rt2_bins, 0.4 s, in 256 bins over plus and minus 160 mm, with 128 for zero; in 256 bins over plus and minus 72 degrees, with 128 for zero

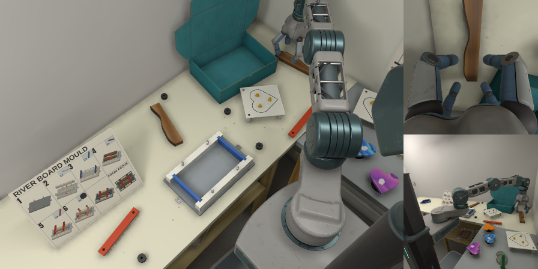R 568 -508 59, 3 -1 -100, 56 83 1, 78, tips 0 -49 158, 49 0 158, 0 49 158, -49 0 158. Base. Camera -18 435 1049, 43 -35 -83, -65 -76 -1

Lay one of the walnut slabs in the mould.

0 128 128 105 128 127 127 152 128 135 128 121 128 128 128 121 128 135 128 128 128 128 128
